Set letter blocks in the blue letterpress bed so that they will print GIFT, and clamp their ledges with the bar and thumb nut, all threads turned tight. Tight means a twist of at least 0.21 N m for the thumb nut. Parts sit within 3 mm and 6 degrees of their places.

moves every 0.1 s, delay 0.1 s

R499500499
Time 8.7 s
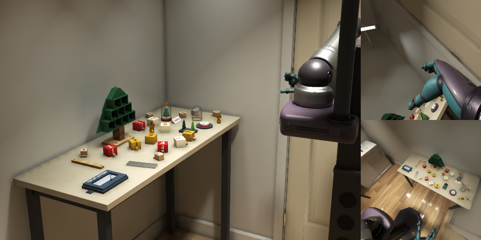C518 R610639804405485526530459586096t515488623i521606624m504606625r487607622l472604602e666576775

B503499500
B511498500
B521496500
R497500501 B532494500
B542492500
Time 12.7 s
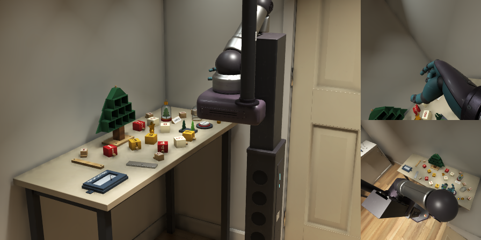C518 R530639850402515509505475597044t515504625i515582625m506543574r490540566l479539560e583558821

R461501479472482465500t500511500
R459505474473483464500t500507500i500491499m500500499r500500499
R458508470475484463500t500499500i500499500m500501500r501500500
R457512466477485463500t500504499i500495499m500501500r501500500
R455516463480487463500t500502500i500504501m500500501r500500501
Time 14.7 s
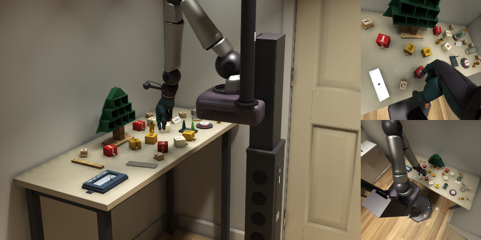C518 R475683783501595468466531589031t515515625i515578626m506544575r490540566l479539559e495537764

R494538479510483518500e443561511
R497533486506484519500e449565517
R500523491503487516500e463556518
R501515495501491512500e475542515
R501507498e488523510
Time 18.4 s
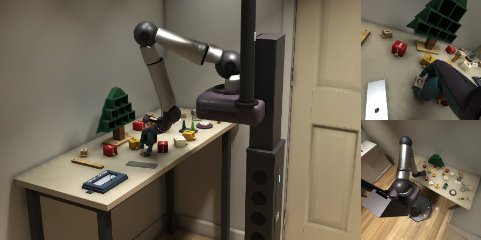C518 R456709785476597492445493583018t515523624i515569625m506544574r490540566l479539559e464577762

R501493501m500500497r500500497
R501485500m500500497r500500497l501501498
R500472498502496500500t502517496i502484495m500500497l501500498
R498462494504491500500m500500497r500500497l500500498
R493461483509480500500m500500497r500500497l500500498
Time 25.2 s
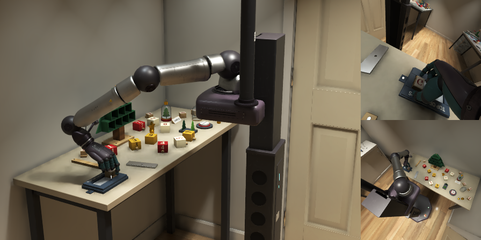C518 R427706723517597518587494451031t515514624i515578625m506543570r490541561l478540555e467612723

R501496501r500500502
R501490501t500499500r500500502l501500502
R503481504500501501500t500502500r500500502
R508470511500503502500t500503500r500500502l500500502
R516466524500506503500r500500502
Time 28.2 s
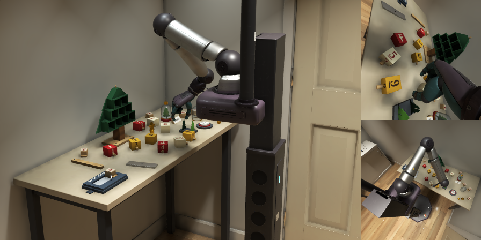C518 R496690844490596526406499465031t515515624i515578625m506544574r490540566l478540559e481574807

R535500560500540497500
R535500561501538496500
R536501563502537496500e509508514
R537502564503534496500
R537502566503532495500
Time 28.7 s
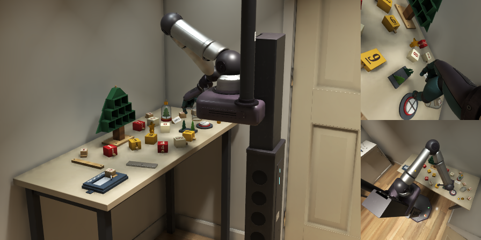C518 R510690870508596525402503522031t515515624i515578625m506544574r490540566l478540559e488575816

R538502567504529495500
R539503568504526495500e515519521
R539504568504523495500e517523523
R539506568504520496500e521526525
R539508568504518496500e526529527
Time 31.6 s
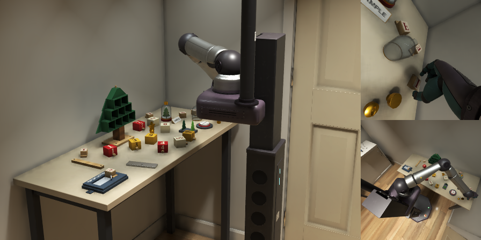C518 R540706924533592520436507577031t515515624i515578625m506544574r490540566l478540559e506600836

R501508499
R500503499
hold
hold
R500500499500499500500t500506500i500494500
R500501500t500512500i500488500
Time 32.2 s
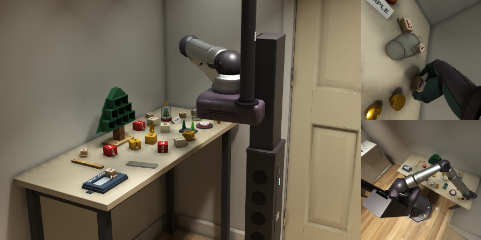C518 R540708924533592520436507577031t515515624i515578625m506544574r490540566l478540559e506603837

R501501500t500512500
Rt500501500i500498500
Rt501504499i501495499m500500499r500500499l501500499
Rt501511497i502489497m500500497r500500497l501500498
R500500499t501517496i502484496l501500497
Rt501515496m500500497r500500497
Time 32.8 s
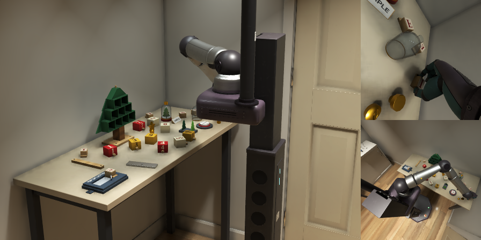C518 R541709925533592520435507576017t515524624i516569625m506544573r490540565l479540559e507603837

Rt501516496i501484496m500500497r500500497l500500498
R500498499m500500497r500500497l500500498
R500493499i502484496m500500497r500500497l500500498
R501485498m500500497r500500497l501501498
R500471497500499500500
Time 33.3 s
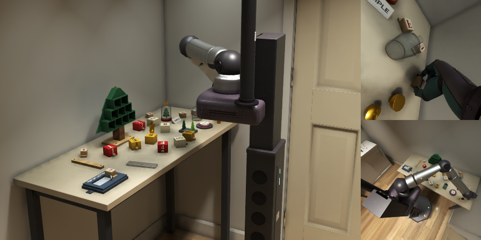C518 R540708925533592520435507576016t515525624i515568625m506544568r490540560l479540555e507603837

R497460493499497500500m500500497r500501497l500501498
R490455480498494501500
R481456465497491503500e481458481
R472462450496488504500m500501498r499501499l500501499
R467469440496486504500
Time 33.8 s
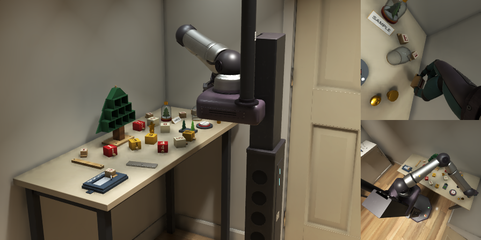C518 R536692918530593521430507571016t515525624i515568625m507544564r490541557l479541552e503590833

R464476434496483505500
R463482431496481505500r500502499l500500499
R463486430496478506500e485470473
R462488430496475506500
R463491431496472506500
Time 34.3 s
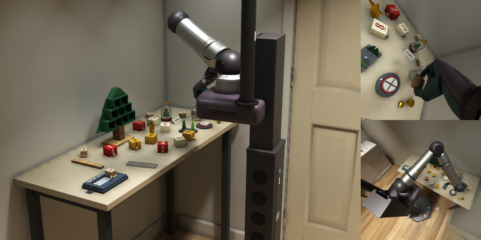C518 R521684890518596522413505550017t515525624i515568625m506545563r490543556l478542551e495574821

R463492432497469506500
R464494433498467506500
R464495434499465505500e491489483
R465496435500463504500e488492482
R466497436501462503500e486494480
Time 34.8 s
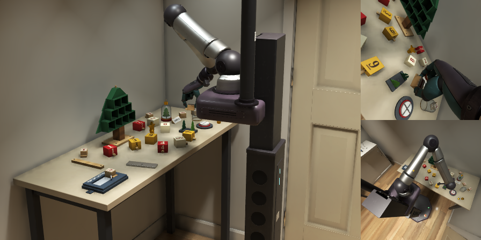C518 R506681863501597524400499507017t515525624i515568625m506545563r490543556l478542551e491566812

R467498437502460502500e485494477
R467498438503459501500e483495473
R467498440504458500500
R467499441504458499500
R468500442504458498500
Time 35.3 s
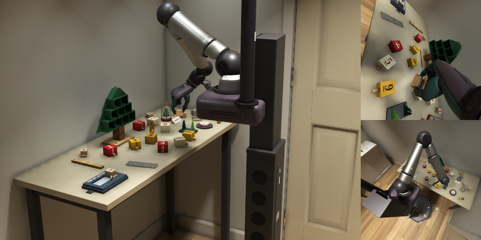C518 R491680837485596524413499451017t515525624i515568625m506545563r490543556l478542551e485562802

R468500442504458497500
R468499443503458496500
R468499443502458495500
R468500443502458495500e485496447
R467500443501459496500e487498447
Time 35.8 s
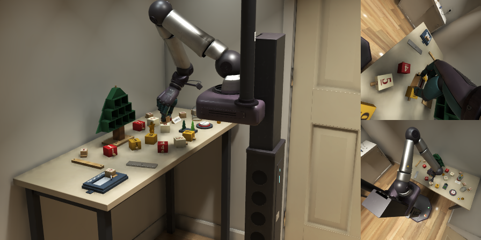C518 R477680812478596517457506410017t515525624i515568625m506545563r490543556l478542551e478559783

R467501442500459496500
R467501442498460496500
R466501441497461497500
R466502440497462499500
R465502439496463500500
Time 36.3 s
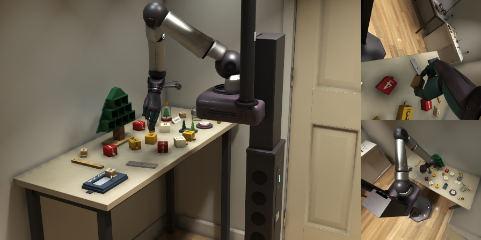C518 R463681787477597502515506401017t515525624i515568625m506545563r490543556l478542551e474558762

R464503438495465502500
R463503437495467503500
R463504436495470504500
R463505435496472504500e497515466
R462507434496475505500
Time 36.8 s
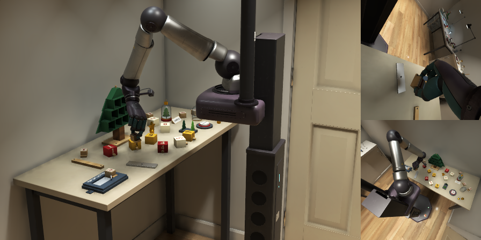C518 R448682760478596485560501420017t515525624i515568625m506545563r490543556l478542551e473561747

R462509433497478506500
R462510433497480506500
R462514434497483506500
R464518436497485506500
R469526445498488505500
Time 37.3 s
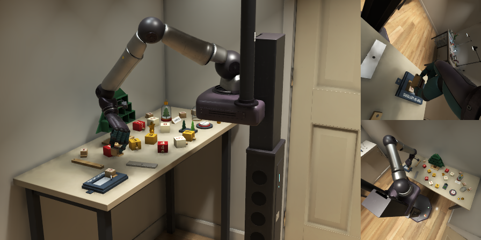C518 R431687731477594474581504442017t515525624i515568625m506545563r490543556l478542551e472569734

R477532457499490505500
R486534474499493503500
R494531488
R499523497
R501515500
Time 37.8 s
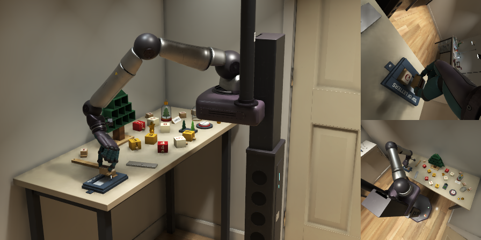C518 R424700717477592470587506452017t515525624i515568625m506545563r490543556l478542551e468583729

hold
hold
R501500501
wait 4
R502499502
hold
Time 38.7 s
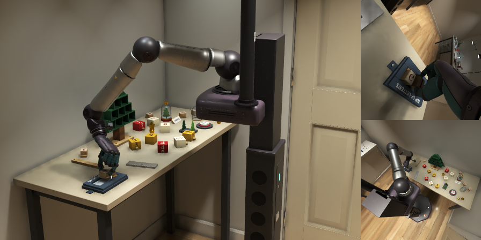C518 R424703717476592470587506452017t515525624i515568625m506545563r490543556l478542551e467586729

R502499502
hold
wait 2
R501499502
R501500504
R501500507499500499500
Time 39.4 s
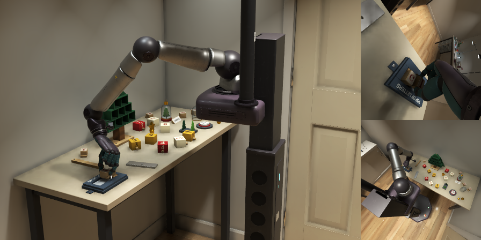C518 R424703717476592470587506452017t515525624i515568625m506545563r490543556l478542551e467586729

R502501507
R502502505
R502503502499500500500
R501504500
R501505500
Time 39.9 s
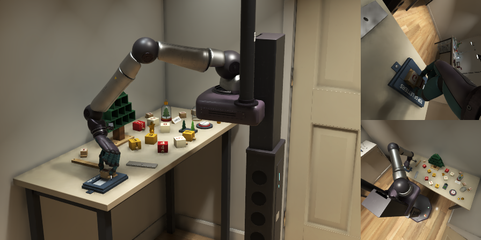C518 R424704719477592469587505452017t515525624i515568625m506545563r490543556l478542551e466587731

R501506501
R502505501
R501503501
R501501500
hold
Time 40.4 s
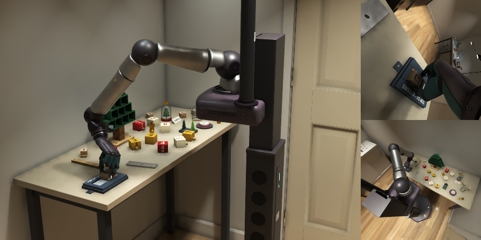C518 R424706719477592468587505451017t515525624i515568625m506545563r490543556l478542551e465589731

hold
Rt501510498i501490498
Rt500502500i500498500
Rt500498500i500502500
Rt500496500i500504500
Rt500492500i500508500m500500502r500499501l500499501
Rt500492500i500509500m500499506r500500503
Rt500495500i500509500r500499504l501498505
Ri500507500m500500506r500498507l501499504
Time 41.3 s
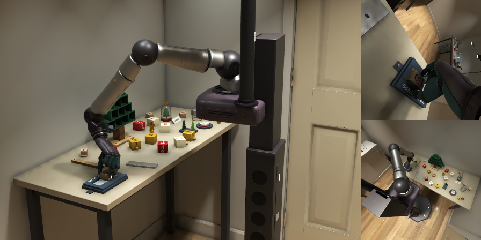C518 R424706719477592468587505451029t515516624i515576625m507544566r490543558l478541552e465590731

Ri500505500m500500506l501498504
Rr500500503l501498503
R501497501i501502500r500500502l501499503
R501491501i501501500m500500501r500500502
R502481502i500499500m500500501
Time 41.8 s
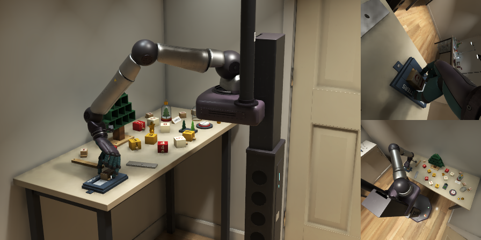C518 R424706719477592468587505451032t515515624i515582625m506544573r490541564l479538558e465589731

R505469506501502500500i499497500l500501501
R511463517501504499500r500499501
R521465536502506498500i500498500
R530473553503509498500l500500501
R536481564504511497500
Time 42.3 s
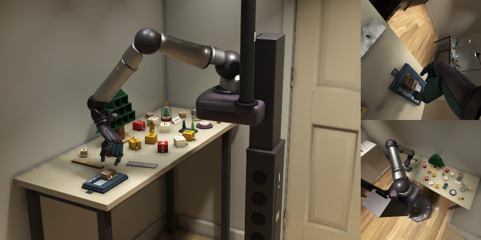C518 R428694727477593471585505447031t515515624i515579625m506544574r490540566l479539559e468579732

R539488568504513497500i500499500
R540492570505515497500
R540495570506518497500
R540497569507521497500
R539498568507523497500
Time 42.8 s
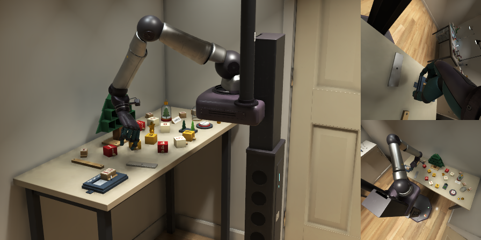C518 R443690756475595483572506431031t515515624i515578625m506544574r490540566l479539560e470569742

R539499567507525498500
R537499568507527499500
R536499568507530500500
R534499568506532501500e499500539
R533500568504533502500
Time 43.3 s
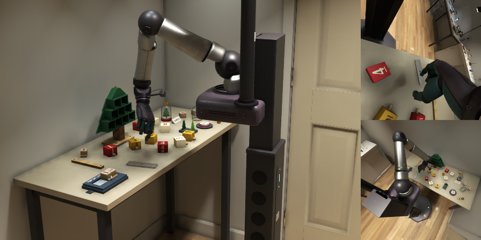C518 R457690785474596502541513410031t515515624i515578625m506544574r490540566l479539560e470565755

R532500568503534502500
R530500569501535503500
R529499569500536503500
R527500570498536503500
R526500570497535503500
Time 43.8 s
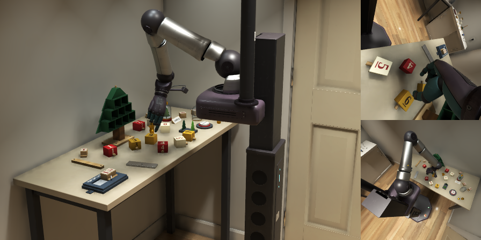C518 R469690815476595517491516402031t515515624i515578625m506544574r490540566l479539560e471567776

R525500571496535503500
R524499571496534503500
R523499572496533502500
R522499573497532502500e521518546
R521499575498531501500
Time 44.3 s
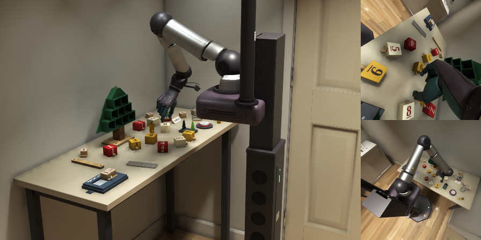C518 R479690845483596522445509417031t515515624i515578625m506544574r490540566l479539560e477572800

R520499575499529501500
R519499576499526501500
R519500576500524501500
R518501577501522501500
R518502577502520501500
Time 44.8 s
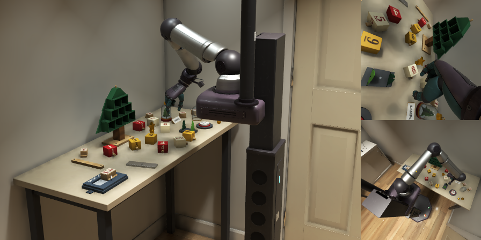C518 R487690877491596525417507445031t515515624i515578625m506544574r490540566l479539560e487581818

R518503577502517501500
R518506577503515501500
R518510576503513500500
R516514568503511500500
R513519553502508501500
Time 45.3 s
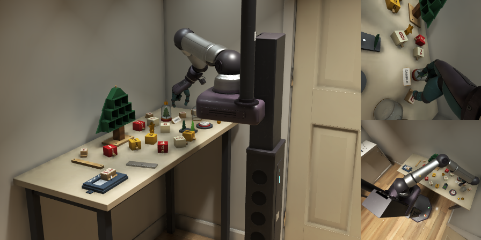C518 R494693910497596528406507466031t515515624i515578625m506544574r490540566l479539560e501594833

R508520535502506501500
R504517518
R501511507
hold
hold
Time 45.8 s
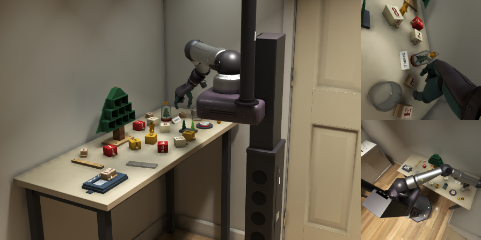C518 R496700922498596529404507473031t515515624i515578625m506544574r490540566l479539560e512608840

hold
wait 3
R499499497
hold
hold
hold
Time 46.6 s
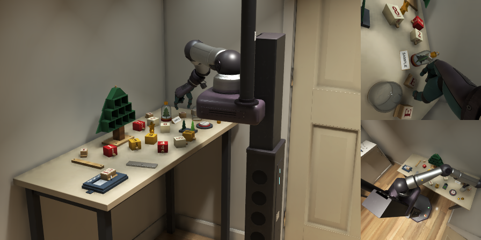C518 R496700922498595530404507473031t515515624i515578625m506544574r490540566l479539560e512609840

hold
R500502498
R499505498
R499511498
R498515499500499500500
R499517499
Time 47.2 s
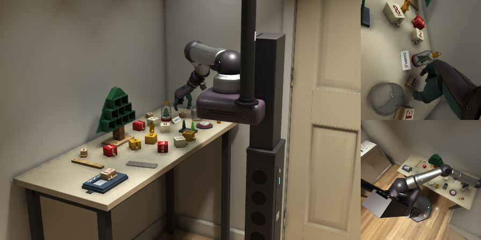C518 R496703922498595530404507473031t515515624i515578625m506544574r490540566l479539560e512610840

R500516499
R501512499
R501507499
R500503499
hold
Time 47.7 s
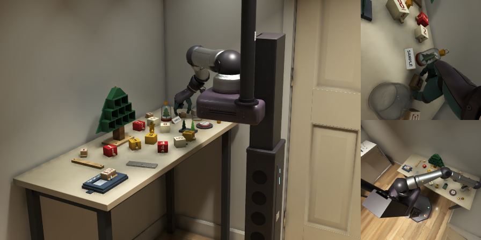C518 R495708922498595530404507472031t515515624i515578625m506544574r490540566l479539560e514615840

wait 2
R501500499t500506500i500494500
Rt500512500i500488500
Ri500488500
Rt500501500i500498500
R500499499t501503499i501496499m500500499r500500499l500500499
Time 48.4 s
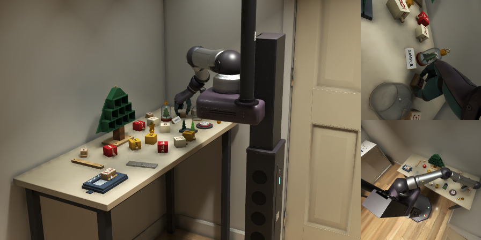C518 R495709922498595530404507472018t515523624i515570626m507544574r490540566l479539560e515616840

Rt501510497i502489497m500500497r500500497l501500497
Rt501516496i502485496
Rm500500497r500500497l501501497
Rt501516497i502484496m500500497r500500497l501500497
R500498499m500500497r500500497
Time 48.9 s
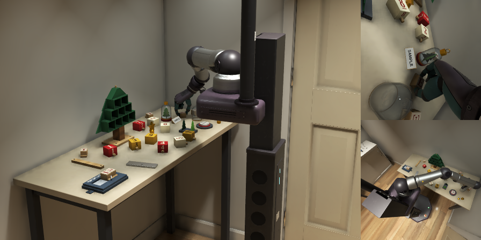C518 R495709922498595530404507472017t515525624i515569625m507544571r490540563l479539557e515616840

R500492499m500500497r500500497l500500498
R500484498t502516496m500500497r500500497l500500498
R499471495
R498462488500498499500m500500497r500501498l500501498
R492460470500495499500
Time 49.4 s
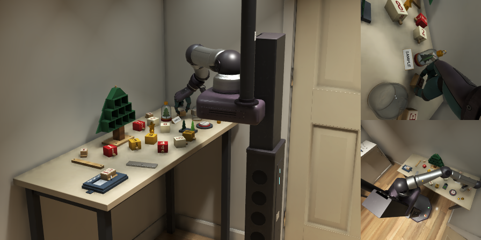C518 R495705922498595530404507472016t515525624i515569625m507544567r490540559l479539553e513612840

R486465449499492499500
R481475432499490499500m500501498r499501499l500501499
R479482424499488500500
R479489420498486500500
R479493419498484499500r500501499l500501499
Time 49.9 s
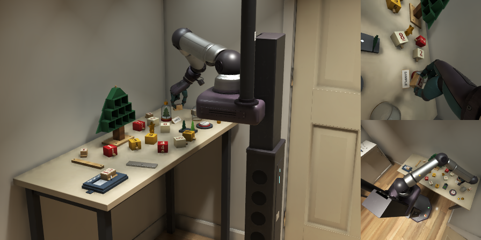C518 R490692902496595530408508462017t515525624i515569625m507545563r490541557l478541551e497592830

R479496419498482499500
R479497419499480499500
R479498420499477499500
R479499421500474499500
R479500422501472499500
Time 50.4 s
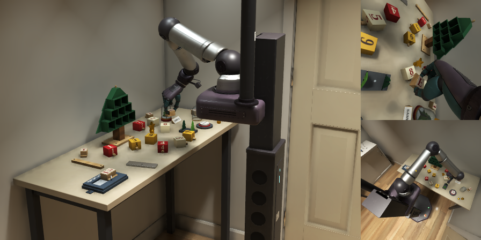C518 R481690869489596527421508439017t515525624i515569625m507545563r490542556l478542551e484579814

R478501423501470499500
R478501424502469499500e477487453
R478500425502468499500
R477500426503467499500
R476500427503466498500
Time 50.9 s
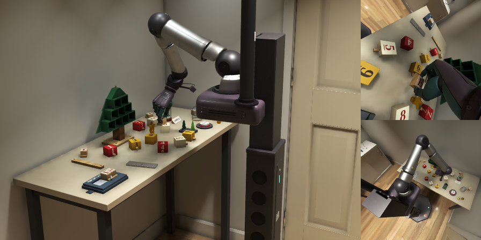C518 R472690837480595523453511412017t515525624i515569625m507545563r490542556l478542551e475572795

R476500427503465497500
R475500428502465497500
R474499429502465497500
R474499429501465497500e494496442
R473500430500466496500
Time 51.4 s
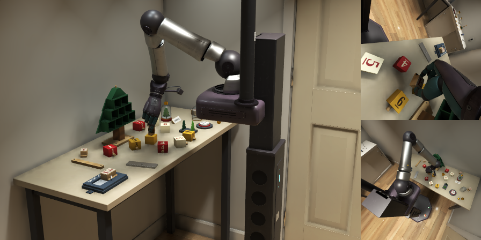C518 R461690806474595515502516401017t515525624i515569625m507545563r490542556l478542551e470567772

R471500430498467496500
R470499430497469497500
R469499430496470498500
R468499430496472499500
R467500429496474499500
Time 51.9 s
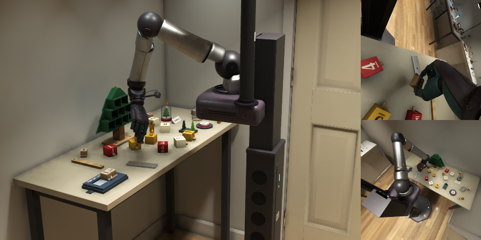C518 R449690776475597501548513413017t515525624i515569625m507545563r490542556l478542551e470567750

R467500428496476500500
R466500428496478500500
R466501428496481501500
R466502428496483501500
R466503428496486501500
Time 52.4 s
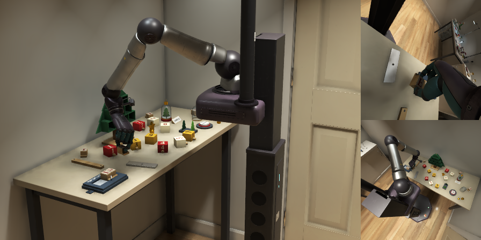C518 R435691745478597487575508434017t515525624i515569625m507545563r490542556l478542551e471571735

R466505428497487501500
R468511433498489501500
R473517440498491502500
R482524460498494502500
R492526480
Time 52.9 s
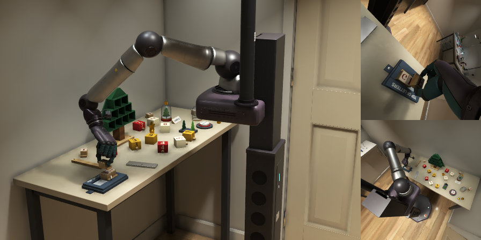C518 R421694715480596480586507449017t515525624i515569625m507545563r490542556l478542551e469582725

R498522494
R500514500
R501507501
hold
hold
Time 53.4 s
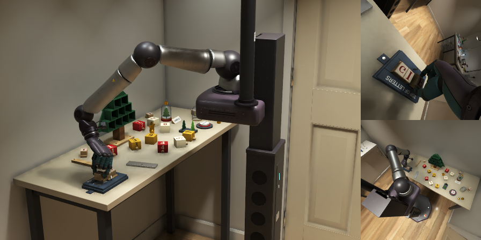C518 R419703710480595478587507451017t515525624i515569625m507545563r490542556l478542551e468591725

hold
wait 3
R502499502
hold
hold
hold
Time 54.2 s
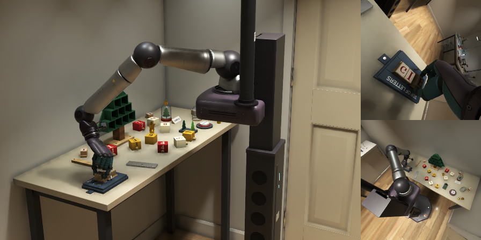C518 R419703710480595478587507451017t515525624i515569625m507545563r490542556l478542551e467591725

hold
R502499502
R503499504500500499500
R503499506
R503500506499500499500
R503502504
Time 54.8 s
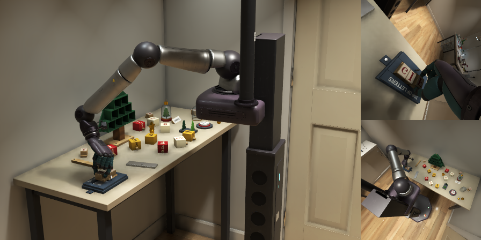C518 R419703712480596478587506451017t515525624i515569625m507545563r490542556l478542551e467591725

R503504502
R502505500
R501505500
R501505501
R501504501500500500500
